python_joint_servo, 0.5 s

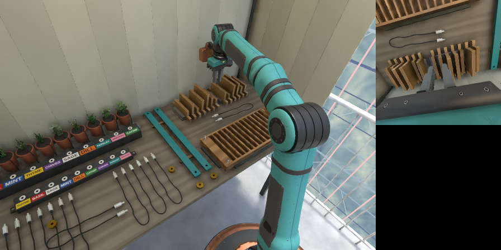R joints 7 13 79 0 87 -20, 787 -88 203, 0 0 -100, -23 97 0, 19. Base. Camera -26 397 805, 66 -27 -70, -36 -93 3
arm.servo_j([0.120, 0.233, 1.384, -0.003, 1.526, -0.352])
arm.gripper.move(0.019)
base.move(0.000, 0.000, 0.000)

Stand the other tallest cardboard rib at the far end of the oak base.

arm.servo_j([0.056, 0.291, 1.425, 0.002, 1.425, -0.289])
